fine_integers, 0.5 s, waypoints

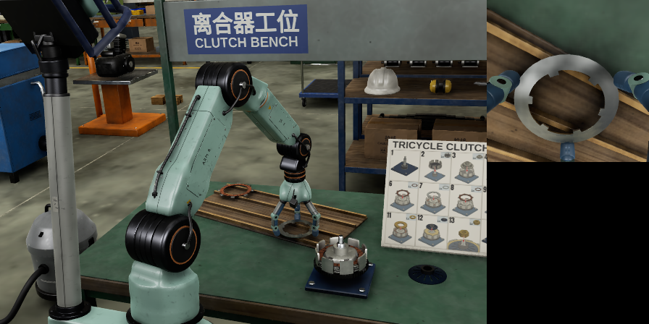R 463 -143 28, 0 1 -100, 30 95 1, 107, tips 0 -63 147, 53 30 147, -52 30 147. Base. Camera -947 -559 772, 87 35 -34, 35 -93 -7
46295,-14307,2806,-4755,-31020,-168,10665,0,-6292,14705,5290,2995,14678,-5243,2971,14662,0,0,0

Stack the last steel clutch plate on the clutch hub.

43175,-16997,9674,-4763,-31036,-170,9177,0,-5807,14744,4600,2631,14737,-4572,2623,14678,4,6,1
